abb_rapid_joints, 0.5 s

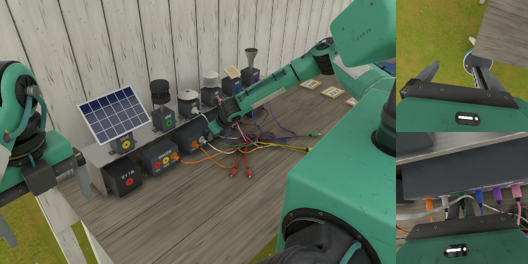R joints 92 45 -124 88 56 -40 71, 724 -335 56, 53 -4 -85, -7 -100 0, 13. L joints 120 74 -85 118 -66 115 -130, 413 389 453, 0 0 -100, 0 -100 0, 110. Torso joints 725. Base. Camera 18 453 814, 58 -58 -57, -73 -68 -5
T_ROB_R: MoveAbsJ [92.2,44.9,-124.4,88.3,56.3,-39.8,71.3], vmax, fine, tool0;
T_ROB_R: g_MoveTo 13.4;
T_ROB_L: MoveAbsJ [120.0,74.5,-85.2,118.4,-65.8,114.8,-130.3], vmax, fine, tool0;
T_ROB_L: g_MoveTo 110.0;
Set_torso [724.8];
Set_base [0.0,0.0,0.0];

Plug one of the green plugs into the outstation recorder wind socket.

T_ROB_R: MoveAbsJ [92.2,45.4,-124.3,89.2,54.4,-40.1,72.4], vmax, fine, tool0;
T_ROB_R: g_MoveTo 24.4;
Set_base [-0.4,0.1,0.0];
